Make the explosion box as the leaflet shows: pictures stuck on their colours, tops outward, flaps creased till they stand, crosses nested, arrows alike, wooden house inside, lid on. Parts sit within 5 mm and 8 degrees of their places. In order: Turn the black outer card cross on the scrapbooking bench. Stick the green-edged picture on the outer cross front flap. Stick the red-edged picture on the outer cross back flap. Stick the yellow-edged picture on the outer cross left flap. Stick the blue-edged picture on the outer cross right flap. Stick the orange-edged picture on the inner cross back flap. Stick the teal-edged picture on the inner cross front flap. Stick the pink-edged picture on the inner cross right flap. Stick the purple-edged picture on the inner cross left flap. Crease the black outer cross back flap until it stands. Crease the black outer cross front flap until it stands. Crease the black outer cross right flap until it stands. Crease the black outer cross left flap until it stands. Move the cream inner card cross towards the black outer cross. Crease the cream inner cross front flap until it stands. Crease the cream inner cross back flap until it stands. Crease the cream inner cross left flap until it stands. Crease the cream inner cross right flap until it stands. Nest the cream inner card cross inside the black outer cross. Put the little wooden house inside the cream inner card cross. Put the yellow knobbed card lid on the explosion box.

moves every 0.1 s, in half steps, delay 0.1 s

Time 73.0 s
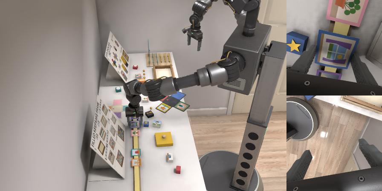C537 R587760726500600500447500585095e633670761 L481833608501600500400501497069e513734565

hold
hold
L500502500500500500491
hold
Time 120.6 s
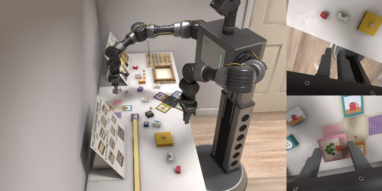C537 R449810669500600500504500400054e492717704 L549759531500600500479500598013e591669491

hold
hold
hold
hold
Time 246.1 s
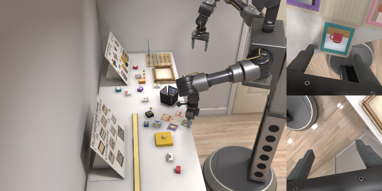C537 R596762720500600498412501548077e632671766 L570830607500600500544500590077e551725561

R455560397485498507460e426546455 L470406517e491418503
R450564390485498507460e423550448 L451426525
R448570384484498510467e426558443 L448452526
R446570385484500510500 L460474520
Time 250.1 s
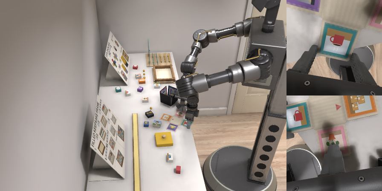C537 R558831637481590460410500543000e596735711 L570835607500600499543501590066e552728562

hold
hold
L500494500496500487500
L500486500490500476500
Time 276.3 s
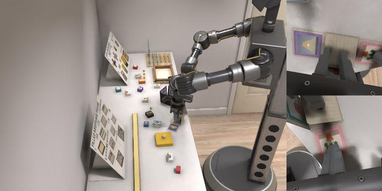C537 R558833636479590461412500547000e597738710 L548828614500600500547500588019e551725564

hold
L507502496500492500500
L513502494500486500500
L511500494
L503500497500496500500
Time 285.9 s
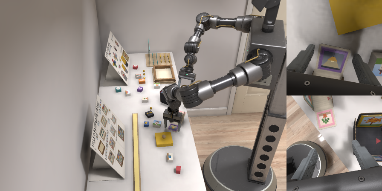C537 R565807661478586453409500542070e604719743 L540832595501600500409501542077e556731546

hold
hold
hold
hold
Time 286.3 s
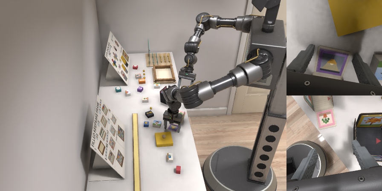C537 R565807661478586453409500541070e604719743 L540835595500600500409500542077e556732547

L502502499500500500487
hold
hold
hold
L498502501500500500496
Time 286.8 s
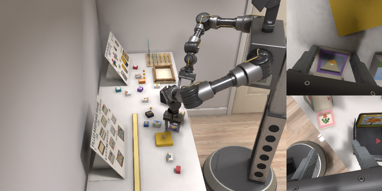C537 R565807661478586453409500541070e604719743 L540835595500600500409500542066e556732547

hold
hold
hold
L502494499489500504500
L502486499476500510500
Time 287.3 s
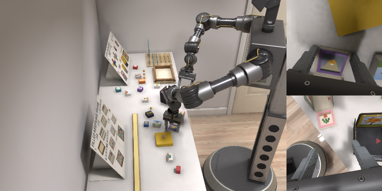C537 R565807661478586453409500541070e604719743 L540835595500600500409500542066e556732547

L501480502467500515500
L502478506463500517500e481484593
L503478508461500517500e481474614
L502478506461500517500e487466629
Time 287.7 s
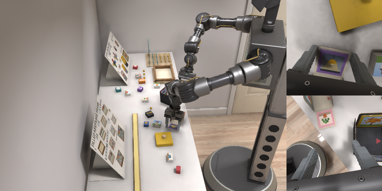C537 R565807661478586453409500542070e604719743 L540831595491598480409500541066e553730559

L502478506461500517500e497472636
L503478508461500517500e509482634
L503480509461500517500e522490640
L503482509463500517500e532498631
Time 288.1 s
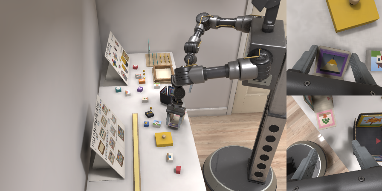C537 R565807661478586453409500541070e604719743 L541827597480587455409500542066e552725586

L503486508477500512500e525500580
hold
hold
hold
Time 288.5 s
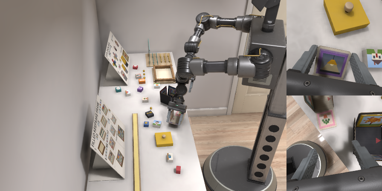C537 R565807662478586453409500541070e604719743 L541824598473576441409500541066e556724603

R500500500
hold
hold
L500500500500500500511
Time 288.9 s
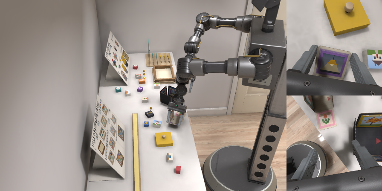C537 R565807661478586453409500541070e604719743 L541825598473577441409500541066e556724603

hold
hold
hold
R499500496 L500498500502500499500
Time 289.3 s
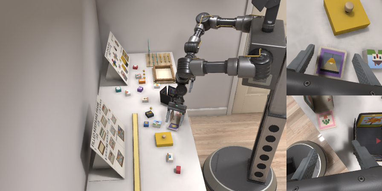C537 R565807661478586453409500541070e604719743 L541825598473577441409500541077e556724603

R493502479 L499498496509500495500
R485504455 L496500489518500492500
R477506425 L492502482531500485500
R469508401 L490502478540500480500
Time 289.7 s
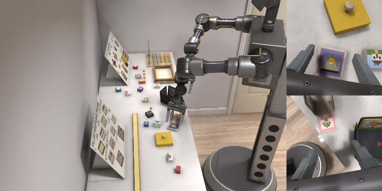C537 R563808657478586453409500542070e602720739 L541824597476581446409500542077e554722598

R463510384e459514391 L490498476547500478500e478470336
R461510378e464512381 L492496475551500476500e494490314
R464508388e474514386 L490494478550500479500e510500324
R469508403e485516399 L491494480544500481500e520504358
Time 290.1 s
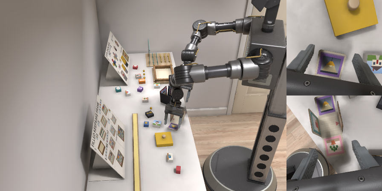C537 R556810635479586453409500541070e594723718 L539824593489596474409501542077e550716567

R477510432e495514428 L494494487533500485500
R487510460498500501500e497512453 L496496493522500490500
R494506483 L497496499
R499504496 L500498500504500499500
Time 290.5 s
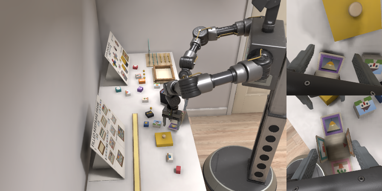C537 R551812619479586453409500541070e592726702 L537823589499600498409500542077e553716545

L500500500502500499500
L500500500
L500500500
R501502502 L501510502500498500460
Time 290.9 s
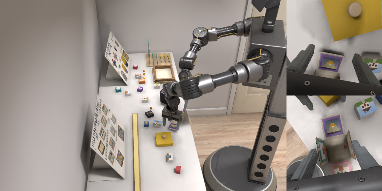C537 R551812618479586453409500541070e592726701 L537823589500600500409500542077e554717544

R503506508 L504532505499498498460
R503510509 L504546505499498498460
R503510509 L503550503500498500460
R504508507 L501538502501500502460
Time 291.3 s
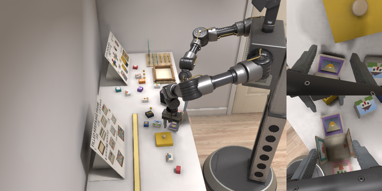C537 R551814619479586453409500541070e592727702 L538829590501600500409501541060e554721546

L500518500
L500504500500500500500
hold
L504500505
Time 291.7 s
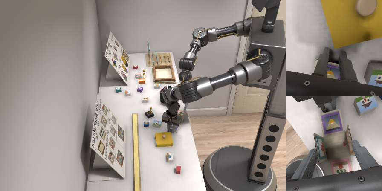C537 R552815620479586453409500541070e593728703 L538834590500600500409500541020e554724547

L506500511
R500504500 L506498513
R500510500 L503498509
R500512500 L503488508
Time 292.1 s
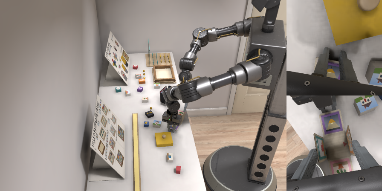C537 R551815620479586453409500541070e593728703 L539834592501600500409501541020e554724548

R500508500 L506472511
L509460520
L511458528
L517464539506500498500e494476508
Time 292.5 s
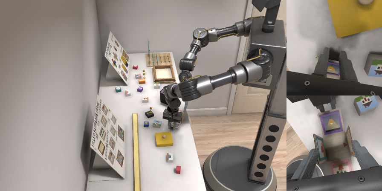C537 R551816620479585453409500541070e593729702 L539829593500600499409500541020e553722548

L522474552513500494500
L525480555520500489500
L524484553527500487500
R499508498502500499500 L523488549533500485500
